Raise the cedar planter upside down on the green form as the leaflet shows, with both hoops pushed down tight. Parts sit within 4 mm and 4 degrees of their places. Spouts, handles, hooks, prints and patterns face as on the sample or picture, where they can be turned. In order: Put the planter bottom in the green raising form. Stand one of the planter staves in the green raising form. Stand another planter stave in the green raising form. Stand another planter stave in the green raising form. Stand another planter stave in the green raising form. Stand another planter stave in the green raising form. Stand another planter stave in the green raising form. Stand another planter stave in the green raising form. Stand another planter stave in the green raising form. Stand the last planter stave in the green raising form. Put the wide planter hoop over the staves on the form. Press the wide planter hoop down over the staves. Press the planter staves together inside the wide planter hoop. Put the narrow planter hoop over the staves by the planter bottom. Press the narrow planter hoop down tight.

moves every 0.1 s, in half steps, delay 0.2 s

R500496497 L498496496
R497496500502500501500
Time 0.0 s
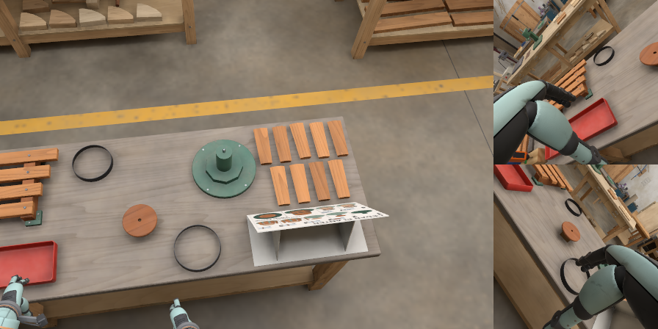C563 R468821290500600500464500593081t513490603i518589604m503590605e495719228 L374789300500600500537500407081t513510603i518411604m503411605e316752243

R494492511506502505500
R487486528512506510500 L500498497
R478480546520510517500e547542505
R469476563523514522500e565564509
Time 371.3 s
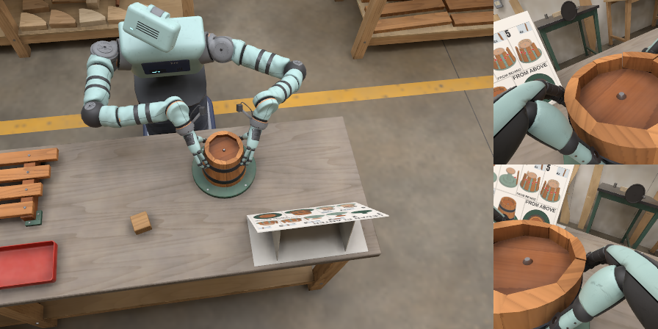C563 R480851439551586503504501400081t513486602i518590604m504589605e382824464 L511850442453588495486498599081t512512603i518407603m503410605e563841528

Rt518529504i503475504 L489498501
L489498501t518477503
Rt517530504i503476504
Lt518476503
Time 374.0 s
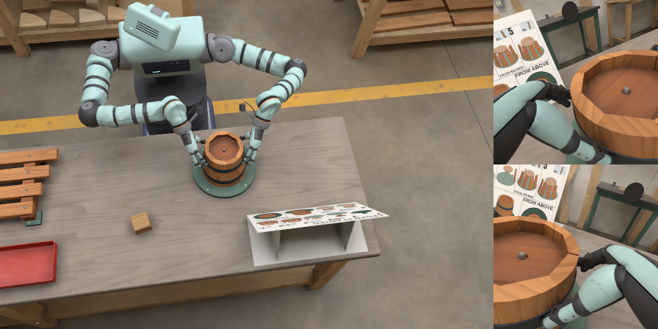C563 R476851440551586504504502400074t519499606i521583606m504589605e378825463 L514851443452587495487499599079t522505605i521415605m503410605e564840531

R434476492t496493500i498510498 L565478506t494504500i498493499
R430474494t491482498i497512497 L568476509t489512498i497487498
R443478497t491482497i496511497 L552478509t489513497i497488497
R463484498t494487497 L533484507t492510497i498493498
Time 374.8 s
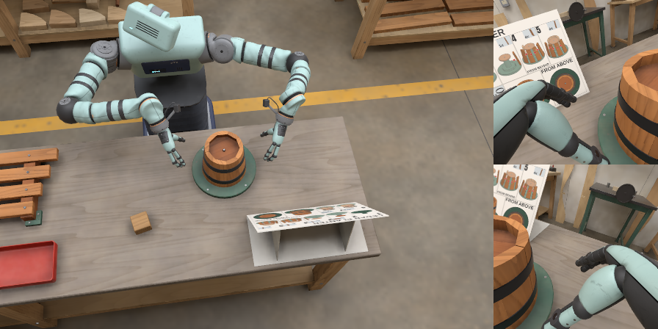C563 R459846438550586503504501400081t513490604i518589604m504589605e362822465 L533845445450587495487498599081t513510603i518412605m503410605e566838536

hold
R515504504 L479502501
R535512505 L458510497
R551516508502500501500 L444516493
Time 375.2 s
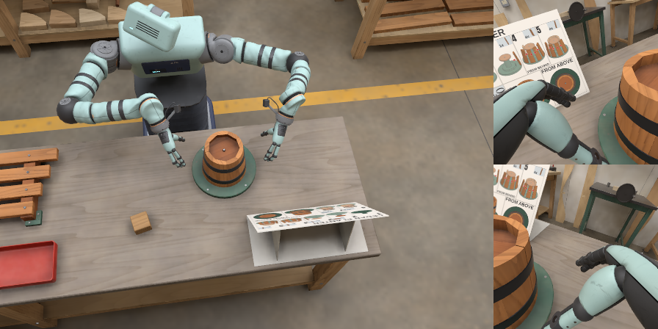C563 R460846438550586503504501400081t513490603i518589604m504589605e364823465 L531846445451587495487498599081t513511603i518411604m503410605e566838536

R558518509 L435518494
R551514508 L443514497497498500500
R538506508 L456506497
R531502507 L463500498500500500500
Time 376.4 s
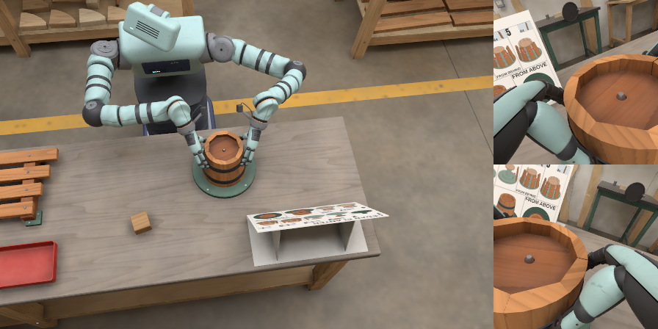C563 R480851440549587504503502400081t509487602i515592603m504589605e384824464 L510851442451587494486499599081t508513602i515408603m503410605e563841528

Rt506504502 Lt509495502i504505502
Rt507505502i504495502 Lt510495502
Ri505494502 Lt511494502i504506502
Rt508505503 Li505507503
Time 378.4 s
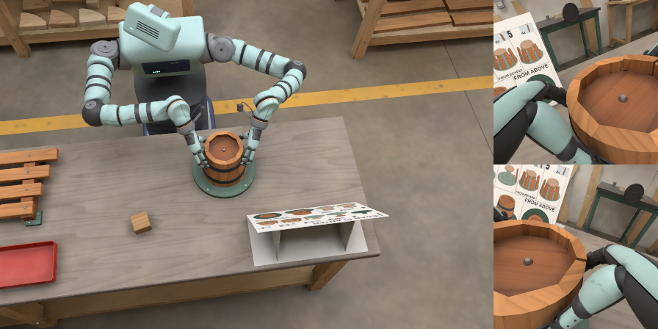C563 R480850439549587503504502400081t512487602i518591604m504589605e383823464 L511850442451587494486499599081t512513602i518410604m503410605e563841528

L492496504t513493501i503512504
Rt511514504i504486504
Ri503486504 Lt512494500
Rt510515504
Ri503485504 Lt511495500
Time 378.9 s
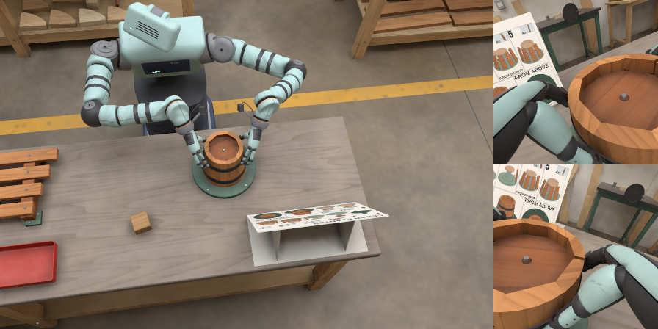C563 R479850439550587503504502400081t514488603i520591604m504589605e382824464 L511850442452587494486499599081t514512602i519410604m503410605e563841528

Ri502485504 Lt510495501i501513504
Rt509516503 Lt506494501
Lt503493501
L491496505t502492501
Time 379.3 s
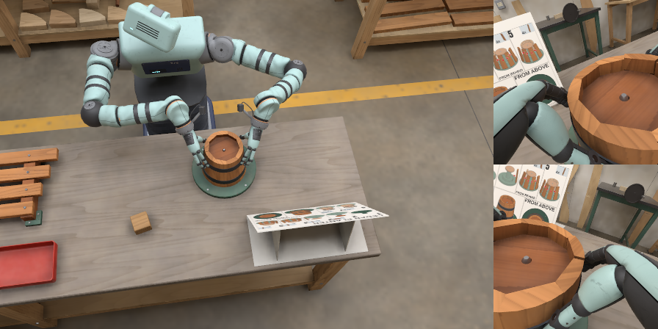C563 R479850439550587503504502400081t514488603i519590604m504589605e382824464 L511850442452587494486499599081t514514601i518411604m503410605e563841528

Ri501484504 Lt504493501
Lt501494501
Lt505495501
Rt509515504
R503496505501500498500 Lt503495501
Rt509516504 Lt506496501
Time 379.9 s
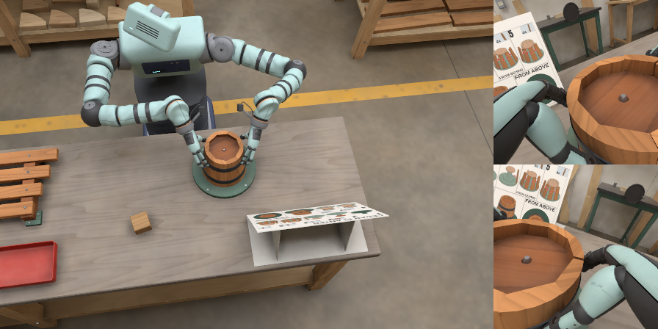C563 R479850440550587503504502400081t513489603i519590604m504589605e382824464 L511850442452587494485499599081t510511601i518411604m503410605e563840528

Ri501485504
Lt505496501
Lt506496501
Lt508496501
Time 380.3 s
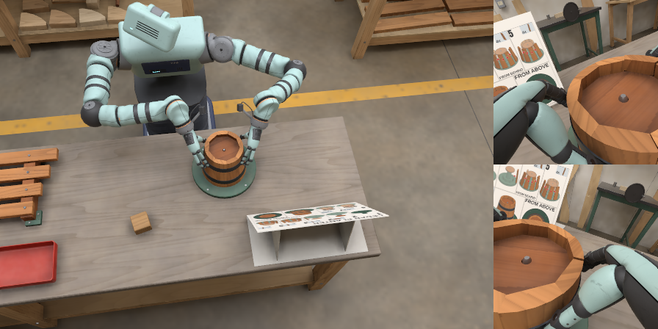C563 R479850440550587504504502400081t513489603i518589604m504589605e382824464 L511850442452587494485499599081t510511601i518411604m503410605e563840528

Lt507496501
Rt509516503 Li503512503
Lt507495501
hold
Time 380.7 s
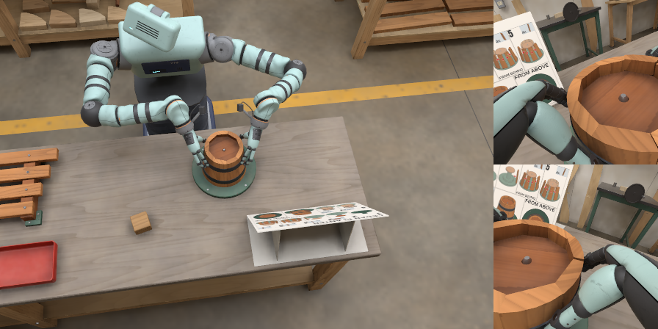C563 R479850440550587504504502400081t513489603i518589604m504589605e382824464 L511850442452587494485499599081t510510602i518411604m503410605e563840528

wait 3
Li503511502
Lt507494501i503510502
Lt507494502i503510502
Li503509502
Li503508502
Rt510516504 Lt507493502i503508502
Ri503486504 Li504507501
Li504506501
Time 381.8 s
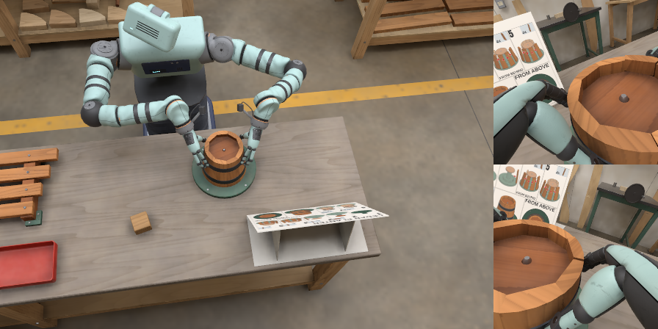C563 R479850440550587504504502400081t512489603i517589604m504589605e382824464 L511850442452587494485499599081t510511602i518412604m503410605e563840528

Li504506501
Li504505501
Li504505501
Ri503487504 Li504504500
Lt507494501
Lt507495501i504503500
hold
Li504503500
Rt510515503 Li504503500
Li504503500
Lt507496501i504502500
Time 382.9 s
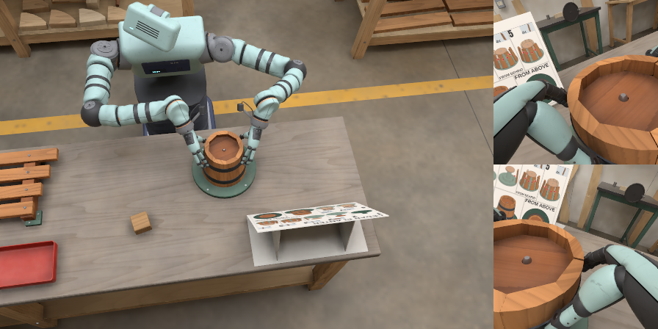C563 R479850440550587504504502400081t513490603i518589604m504589605e382824464 L511850442452587494485499599081t510509602i518410604m503410605e563840528

R502498504 Li504502500
R502500504500500497500 L490498502500502497500t508497500i504502500
R503502505501500496500 L490500502i504502500
L492500501500500500500i504502500
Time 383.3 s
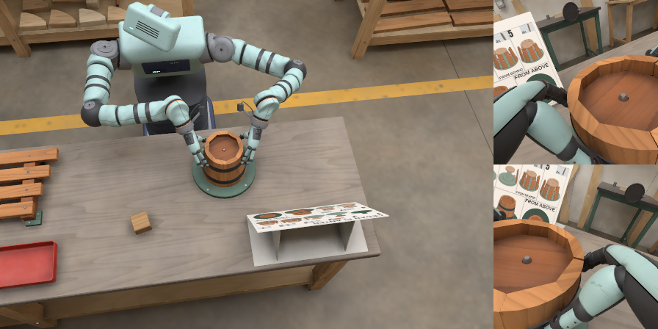C563 R479850440550586504504502400081t513490603i518589604m504589605e382824464 L511850442452587494486499599081t510509602i518410604m503410605e563840528

L493500502i504502500
R505500504t509514503
Li503502500
Li503502500
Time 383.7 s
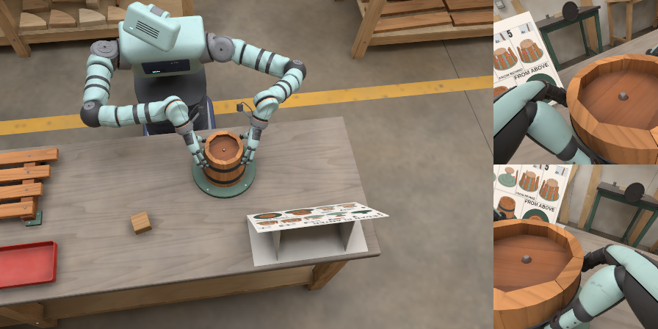C563 R479851440551586504504502400081t513490603i518589604m504589605e382825464 L511850442453588494486499599081t511509602i518409604m503410605e563840528

Lt508497501i503502500
Li503502500
Li503501500
Li503501500
Li503501500
Li503501500
Li503501500
Rt509514503 Li503501500
Rt509513503 Li503501500
Rt508512503 Li503501500
Li503501500
Rt508511503 Li503501500
Lt508498501i503501500
Rt508511503 Li503501500
Rt508510502 Li503501500
Li503501499
Li503500499
Rt508510502 Li503500499
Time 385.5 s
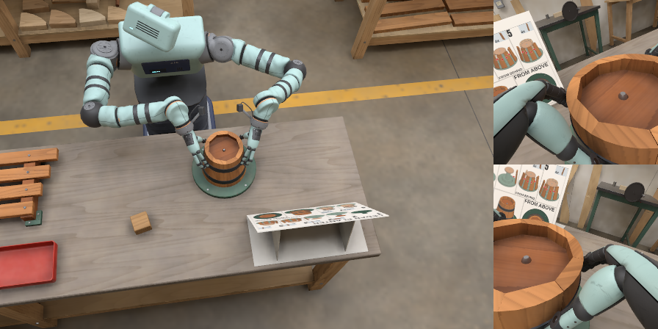C563 R479851439551586504504502400081t513489603i518589604m504589605e382825464 L511850442453588495486499599081t511509602i518409603m503410605e563840528

Rt508508502
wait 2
Rt507507502
hold
Ri502487503 Li502500499
hold
R502498507t507508502
Rt507507502 Li503500499
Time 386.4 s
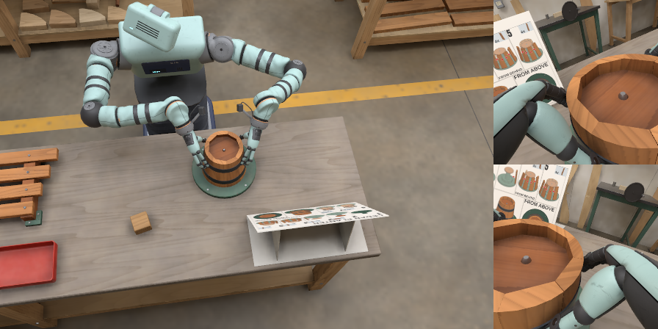C563 R479851439551586503503502400081t513488602i518588604m504589605e382825464 L511850442453588495486498599081t511509602i518409603m503410605e563840528

Li503500499
Rt507507501 Li503500499
Rt507506501 Li503500499
Li503500499
Li503500499
Li503500499
Li503500499
Li503500499
Li503500499
Rt507504501i502487504 Li503500499
Lt509497500i503500499
Li503499499
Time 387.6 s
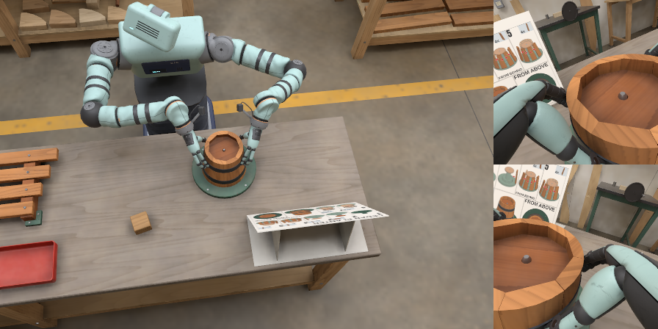C563 R479851440551586504504502400081t513489602i518589604m504589605e382825464 L511850442453588495486499599081t511509602i518409603m503410605e563840528

Rt507505501 Li503499499
Lt508497501i503500499
Li503500499
Li503500499
Li503500499
Li503500499
hold
hold
hold
Li503500499
Li503500499
Li503500499
Li503500499
Li503500499
Li503500499
Li503501499
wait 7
R503500505503498497500 L492496501500500497500
R503500505502498494500t506504500 L492494501499500494500
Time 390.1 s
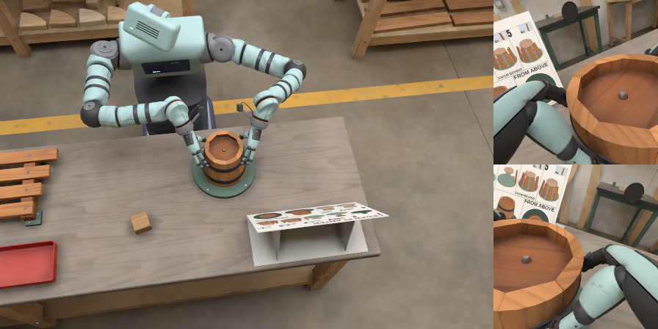C563 R479851440551586503503502400081t513489602i518589604m504589605e382825464 L511850443453588495486499599081t511509602i518409603m503410605e563840528

Ri503488503
L493494502
Rt506505501
hold
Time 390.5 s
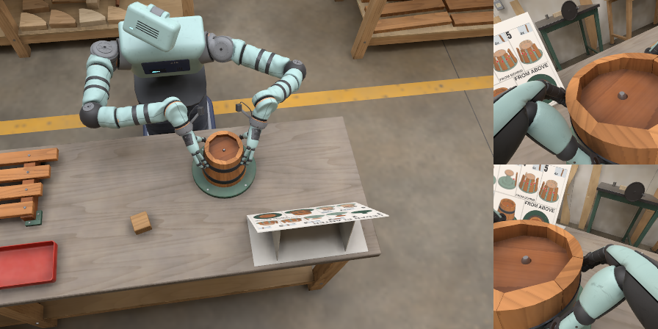C563 R479851440553584504504502400081t513489602i518590604m504589605e381826463 L511850442455589495486499599081t511509602i518409603m503410605e563840527

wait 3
Rt506505501i503487504
hold
Li502501500
Ri502486504 Li502501500
Rt505505501 Li502501500
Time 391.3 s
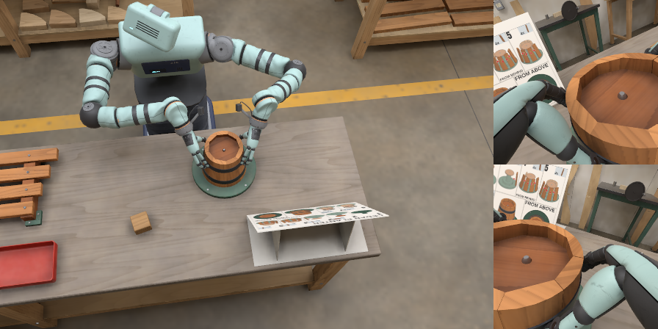C563 R479851439553584504504502400081t512490602i518589604m504589605e381826463 L511850442455589495486499599081t511509602i518409603m503410605e563840527

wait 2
Li503501500
Li503501500
Li503501500
Li503501500
Li503501500
Li503501500
Li503501500
Rt505505501 Li503501500
Li503501500
Li503501500
Li503501500
Li503501500
Li503501500
Li503501500
Li503501500
Li503501500
Lt509498501i503501500
Ri502486504 Li503501500
Li503501500
Lt509497500
R498498506 L497496503
R493498505502498501500 L502496504500500503500
R486498504t504504501i502487503 L510496503t507497501
R478498505 L519496505t506497501i502500499
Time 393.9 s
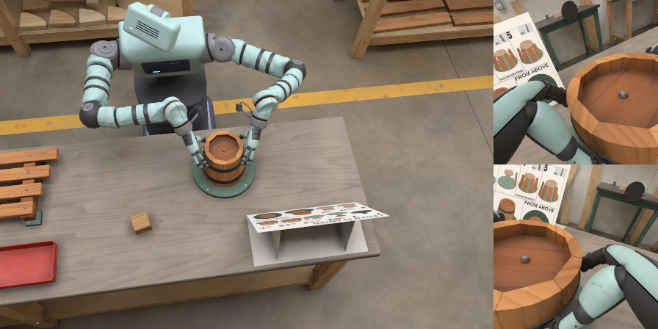C563 R479851439553585504504502400081t514491602i518587605m504589605e380826463 L512850443454589495486499599081t513509602i519410604m503410605e563840528

R467492502500498503500t501502500i501493501 L529494506499498502500t503497501
R460484498498498506500t498498501i501499500 L539490506498498506500t498500501i498498499
R447476495498500506500t497496501i499510498 L553484508499500507500t495503500e506506518
R433472494t497497500i499514497 L568478509t495504500i498498499e504502514
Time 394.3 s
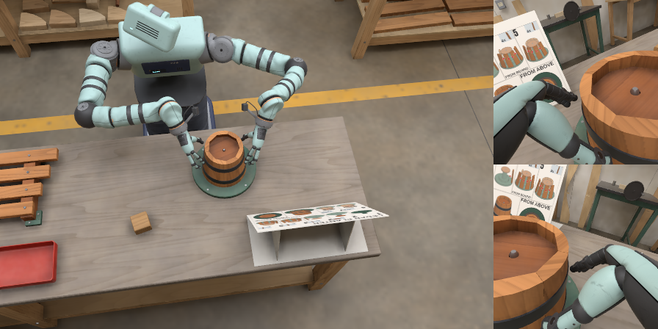C563 R472850439551586504504502400076t516493603i519573608m504589605e375825464 L518849443452587494486499599081t518507603i520413605m503410605e565839532

R435476494500500503500i498513497 L560478508
R449480497t499499500 L543480507
R472488500 L525486505
R490494500 L507494504
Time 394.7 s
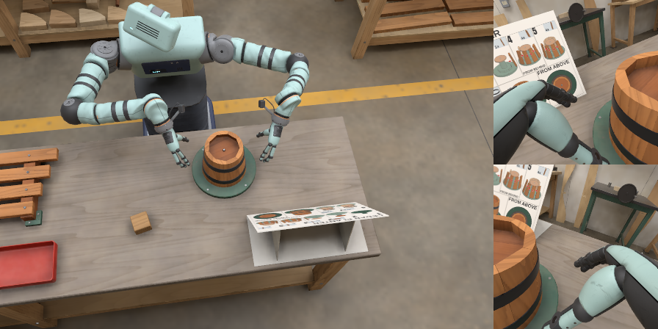C563 R460845438550587503504502400081t513490603i518587605m504589605e363822465 L531845444450587494486499599081t513511603i518414605m503410605e566838536

Ri500501500
hold
L497496503
hold
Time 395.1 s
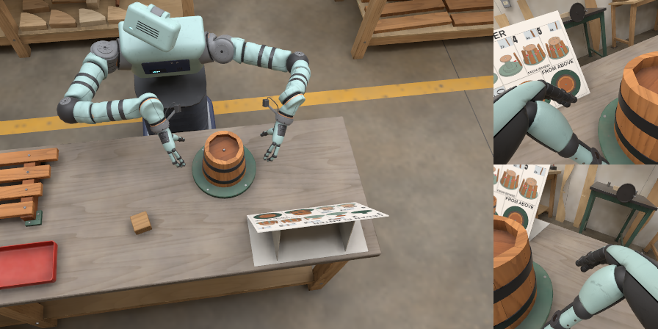C563 R459845438549587504504502400081t513489603i518589604m504589605e362822465 L532845444451587494486499599081t513511603i518414605m503410605e566838536

hold
hold
hold
hold
hold
R497496503
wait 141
R494482516 L496480517
R492464532 L493462533
R491446549 L489446548
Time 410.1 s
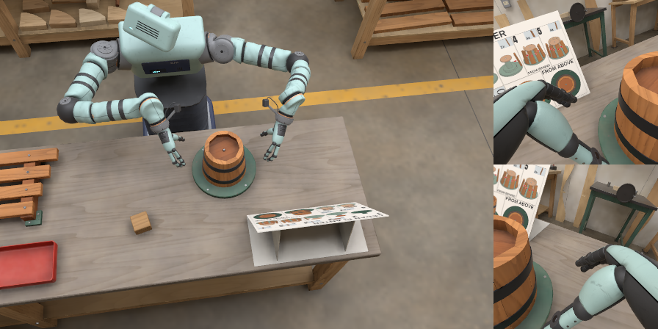C563 R458845438549587504504502400081t513489603i517588604m504589605e362821466 L532845445451587494486499599081t513511603i518414605m503410605e566837537

R489436558 L489438558
R489434558 L489436561
R490436556 L490438559
R490448546 L492448548e496474527
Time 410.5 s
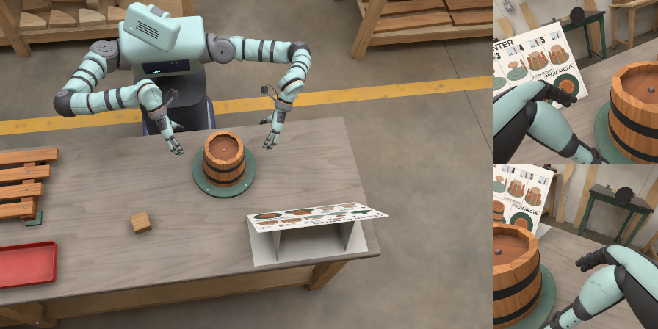C563 R457833449549587503504501400081t513489603i517588604m504589605e361811469 L531833455451587494486499599081t513511603i518414605m503410605e566826547

R493462533 L492462535e501502506
R497480516 L496482520
hold
hold
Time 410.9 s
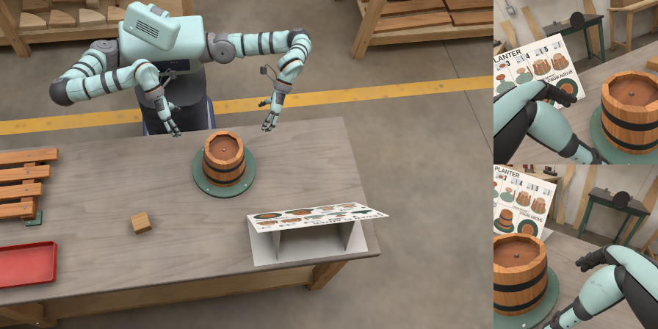C563 R456823458549587503504502400081t513489603i517588604m504589605e361804472 L529823464451587494486499599081t513511603i518414605m503410605e566823551

hold
hold
hold
L501498506
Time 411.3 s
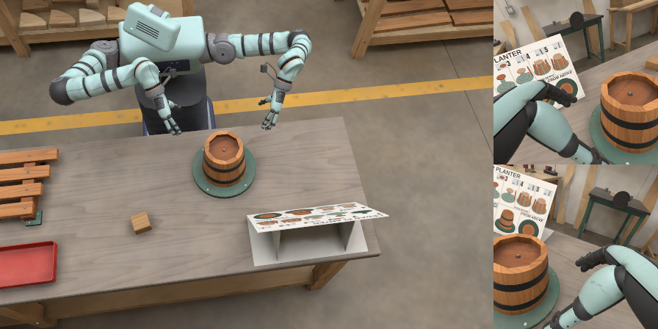C563 R456823457549587504504502400081t513489603i517588604m504589605e361804472 L529823464451587494486499599081t513511603i518414605m503410605e566823551

hold
L499498507
hold
hold
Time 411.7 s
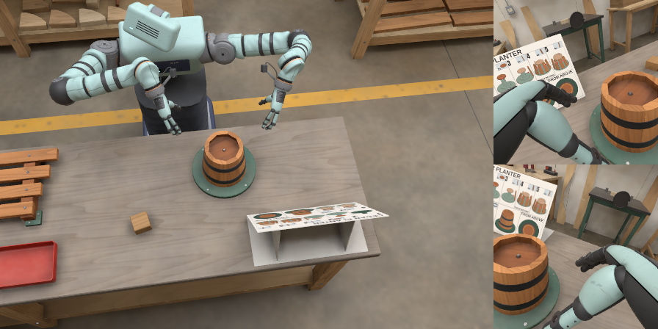C563 R456823457549587504504502400081t513489603i517588604m504589605e361804472 L530823464451587494486499599081t513511603i518414605m503410605e566824551

hold
hold
hold
hold
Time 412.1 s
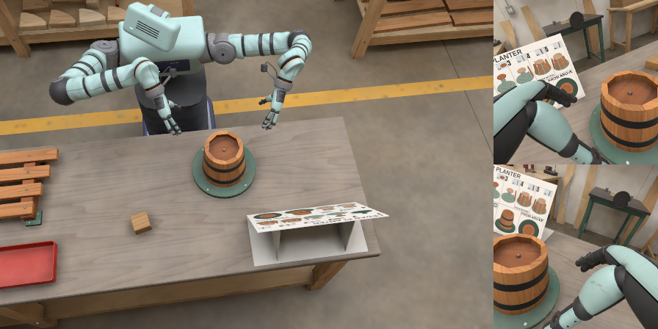C563 R456823457549587504504502400081t513489603i517588604m504589605e361804472 L530823464451587494486499599081t513511603i518414605m503410605e566824551

hold
hold
hold
hold
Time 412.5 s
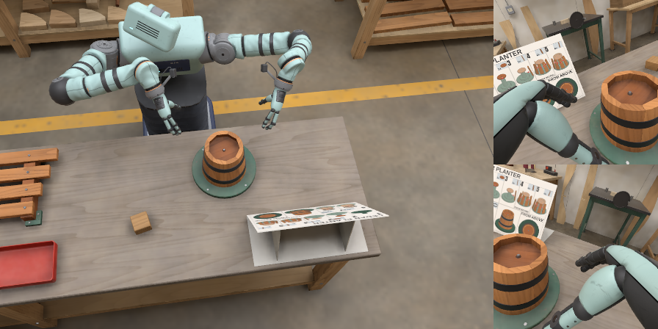C563 R456823457549587504504502400081t513489603i517588604m504589605e361804472 L530823464451587494486499599081t513511603i518414605m503410605e566824551

hold
hold
hold
hold
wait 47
done
